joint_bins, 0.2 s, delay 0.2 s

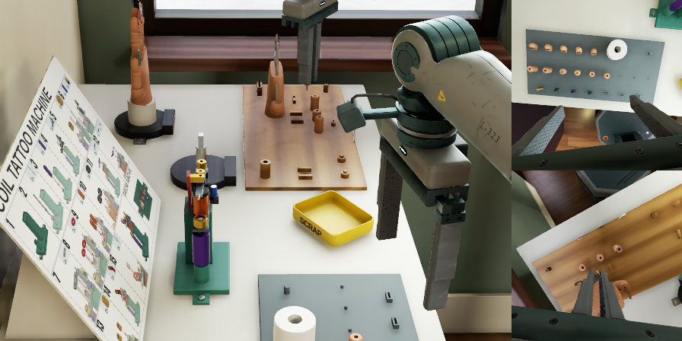R joints 67 88 -75 120 85 -83 -99, 421 -517 95, 0 0 -100, 75 66 0, 11. L joints 78 41 -70 118 88 -105 75, 528 195 178, 0 0 -100, 0 -100 0, 128. Torso joints 693. Base. Camera 914 925 767, -23 -83 -50, -97 25 1

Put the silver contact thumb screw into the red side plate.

136 107 129 124 129 117 161 0 128 128 128 128 128 128 128 255 128 128 128 128
